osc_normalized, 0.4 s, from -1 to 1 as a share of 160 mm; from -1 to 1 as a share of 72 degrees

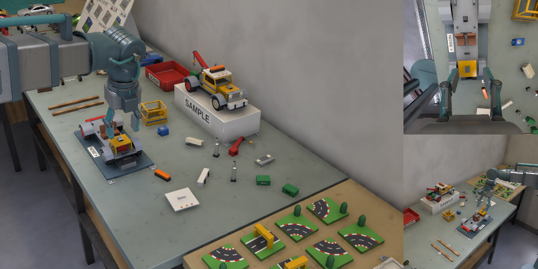R 411 -451 97, 23 6 -97, 29 -96 1, 51. Base. Camera -474 -401 620, 82 -23 -53, -26 -96 1

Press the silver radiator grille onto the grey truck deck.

[-0.142, -0.553, 0.017, -0.057, 0.158, 0.014, -0.26, 0.000, 0.000, 0.000]
